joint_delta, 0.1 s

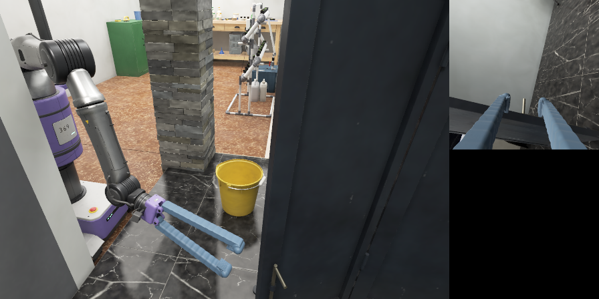R joints 30 80 81 -21 -55 -95, 1057 -466 561, 93 -21 -30, -33 -14 -93, 79. Torso joints 10. Camera 1155 -990 1240, -19 85 -50, 98 21 0

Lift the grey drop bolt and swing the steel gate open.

done
